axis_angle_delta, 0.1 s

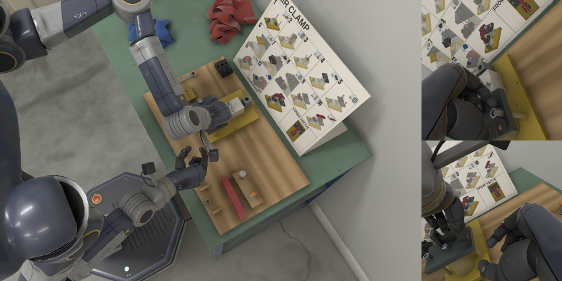R 373 -89 139, 50 73 -47, 82 -57 0, 10, tips 15 29 124, 15 64 125, 6 43 74, -10 40 66, -21 39 59. L 466 -40 117, -3 22 -98, -100 -9 1, 9, tips 15 -30 124, 16 -64 126, 6 -43 74, -10 -40 66, -21 -40 59. Base. Camera 267 -411 1049, 16 33 -93, 88 -48 -2

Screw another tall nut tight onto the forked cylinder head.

right position: 0.0 0.0 0.0; gripper: 1.0; thumb: 0.0 0.1 0.0; index: 0.0 0.0 0.0; middle: 0.0 0.0 0.0; ring: 0.0 0.0 -0.1; little: 0.0 0.0 0.0
left position: 0.0 0.0 0.0; rotation: 0.24 0.88 -0.41 0.1; gripper: 0.6; thumb: 0.0 -0.3 0.0; index: 0.0 0.4 0.0; middle: 0.0 0.0 0.0; ring: 0.0 0.0 -0.1; little: 0.0 0.0 0.0
base: 0.0 0.0 0.0
